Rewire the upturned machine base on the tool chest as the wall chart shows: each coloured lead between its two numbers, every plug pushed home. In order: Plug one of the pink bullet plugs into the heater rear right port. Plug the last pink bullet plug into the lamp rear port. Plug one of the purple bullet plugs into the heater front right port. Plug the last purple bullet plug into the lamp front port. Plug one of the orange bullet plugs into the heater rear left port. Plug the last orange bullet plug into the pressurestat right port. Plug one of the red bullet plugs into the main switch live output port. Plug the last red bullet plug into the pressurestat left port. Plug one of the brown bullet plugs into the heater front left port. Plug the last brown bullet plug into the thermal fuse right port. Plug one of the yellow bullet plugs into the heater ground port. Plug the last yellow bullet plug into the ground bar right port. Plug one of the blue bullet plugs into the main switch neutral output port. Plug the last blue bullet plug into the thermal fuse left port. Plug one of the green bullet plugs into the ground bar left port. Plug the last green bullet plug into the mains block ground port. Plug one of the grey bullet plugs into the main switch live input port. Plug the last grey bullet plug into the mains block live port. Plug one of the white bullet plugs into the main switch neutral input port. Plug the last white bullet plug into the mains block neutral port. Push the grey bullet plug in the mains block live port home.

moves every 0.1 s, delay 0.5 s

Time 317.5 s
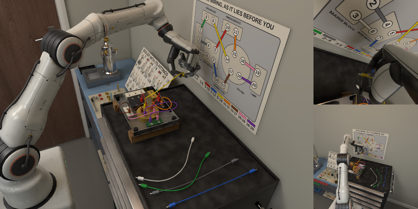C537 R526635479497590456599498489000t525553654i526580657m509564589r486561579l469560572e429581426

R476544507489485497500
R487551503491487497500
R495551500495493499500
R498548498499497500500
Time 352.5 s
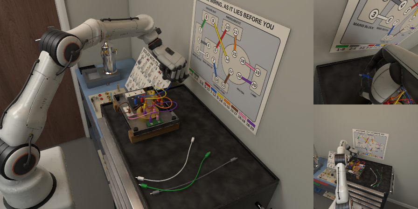C537 R519656504504600499590496457000t524552654i526578657m509564589r486561579l469559572e426583430

R464474472485495508500
R460485470482493509500
R459493468479492510500
R458497467476492510500
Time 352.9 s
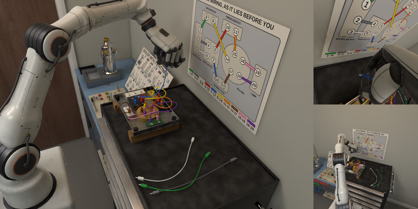C537 R512634498503600498590496457000t524552654i526578657m509564589r486561579l469559572e421575423

R458503468475492509500
R457508468474491509500
R461518470475491508500
R465529473476492506500
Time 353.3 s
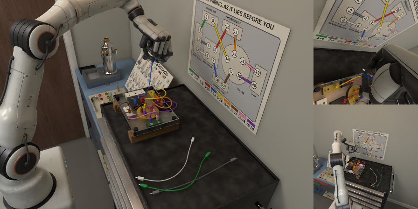C537 R496624485495597476594497466000t524552654i526578657m509564589r486561579l469559572e414570418

R476542482479494505500
R486551490482495504500
R494552495489497503500
R498547497496499502500
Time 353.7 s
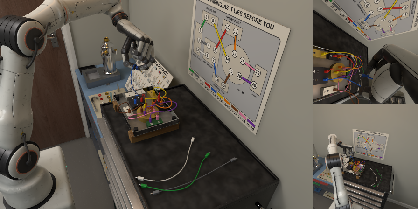C537 R478625469490582443598498480000t524552654i526578657m509564589r486561579l469559572e408567415

R499538497
R499529498501500500500
R499515499
R499505499
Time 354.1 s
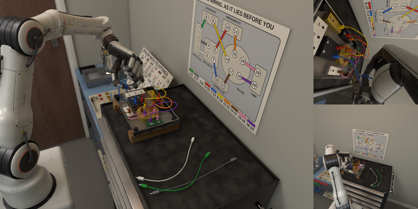C537 R469643462492561422599499490000t524552654i526578657m509564589r486561579l469559572e405568418

hold
hold
hold
R500506499t501506498r499500500l501500501
